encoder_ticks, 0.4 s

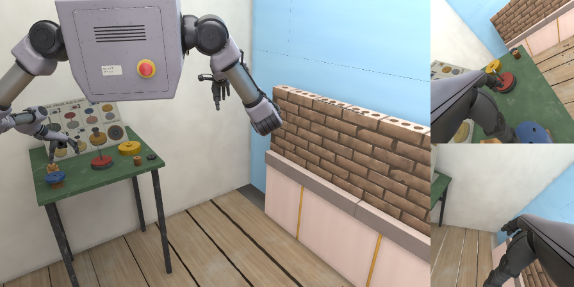R joints 4 31 126 -156 87 -162, 446 -250 1159, 4 -1 -100, 100 -2 4, 96, tips 15 -12 123, 26 105 124, 5 106 125, -16 106 122, -40 102 103. L joints -18 51 97 78 -50 -52, 363 456 972, 0 1 -100, -71 70 0, 96, tips 15 12 123, 26 -106 124, 5 -106 125, -11 -40 66, -27 -37 59. Torso joints 679. Base. Camera -888 -205 1607, 90 -2 -44, -4 -100 -4
2093,2406,3482,276,3038,210,96,15,-12,123,26,105,124,5,106,125,-16,106,122,-40,102,103,1845,2628,3155,2940,1478,1453,96,15,12,123,26,-106,124,5,-106,125,-11,-40,66,-27,-37,59,679,0,0,2048

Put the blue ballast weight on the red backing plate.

2093,2406,3483,274,3039,209,96,15,-12,123,26,105,124,5,106,125,-16,106,122,-40,102,103,1793,2682,3074,3095,1523,1299,96,15,12,123,26,-106,124,5,-106,125,-11,-40,66,-27,-37,59,679,0,0,2048
